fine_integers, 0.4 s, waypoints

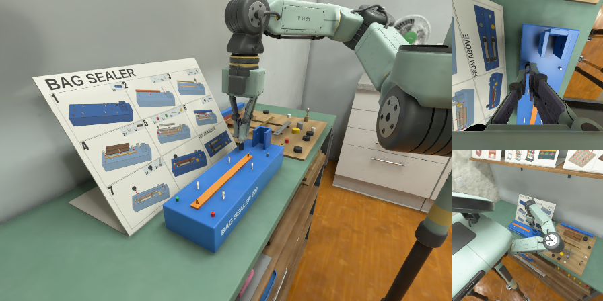R 560 -10 114, 2 1 -100, -100 -9 -2, 4. Base. Camera 323 460 323, 46 -77 -45, -86 -51 0
55999,-1006,11403,-23105,21023,-114,449,0,0,0

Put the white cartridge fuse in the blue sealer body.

55997,-1003,11045,-23101,21026,-114,0,-2,-2,-2
